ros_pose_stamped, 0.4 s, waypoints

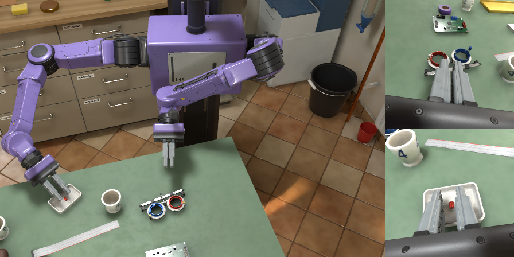R 537 -430 33, 55 64 -53, 76 -65 1, 21. L 480 -98 103, 91 -1 -41, -1 -100 0, 7. Base. Camera 1233 -44 1129, -66 2 -75, 3 100 0
right_pose: {position: {x: 0.5370, y: -0.4305, z: 0.0331}, orientation: {x: -0.795, y: -0.367, z: -0.441, w: 0.199}}
right_gripper: {position: 0.0207}
left_pose: {position: {x: 0.4798, y: -0.0983, z: 0.1034}, orientation: {x: 0.839, y: -0.006, z: 0.544, w: 0.004}}
left_gripper: {position: 0.0072}
base: {forward: 0.0000, left: 0.0000, turn_left: 0.000}

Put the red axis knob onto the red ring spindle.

right_pose: {position: {x: 0.5372, y: -0.4299, z: 0.0230}, orientation: {x: -0.797, y: -0.366, z: -0.437, w: 0.200}}
left_pose: {position: {x: 0.4799, y: -0.0978, z: 0.1035}, orientation: {x: 0.839, y: -0.006, z: 0.544, w: 0.004}}
left_gripper: {position: 0.0086}
base: {forward: 0.0001, left: 0.0000, turn_left: 0.000}
